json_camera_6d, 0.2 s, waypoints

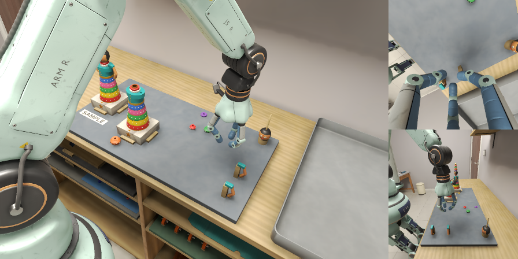R 96 27 763, -5 74 67, 100 7 0, 22, tips 0 -23 146, 15 9 145, -15 8 145. Base. Camera 678, 7 -74 -67
{"arm": {"position": [0.096, 0.027, 0.763], "rotation": [0.042, -0.666, 0.745, 0.998, 0.067, 0.004], "gripper": 0.022, "thumb": [0.000, -0.023, 0.146], "index": [0.015, 0.009, 0.145], "middle": [-0.015, 0.008, 0.145]}, "base": [0.000, 0.000, 0.000]}

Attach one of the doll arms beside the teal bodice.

{"arm": {"position": [0.123, 0.054, 0.765], "rotation": [-0.019, -0.669, 0.743, 0.998, 0.026, 0.049], "gripper": 0.026, "thumb": [0.000, -0.021, 0.147], "index": [0.019, 0.010, 0.147], "middle": [-0.018, 0.011, 0.147]}, "base": [0.000, 0.000, 0.000]}
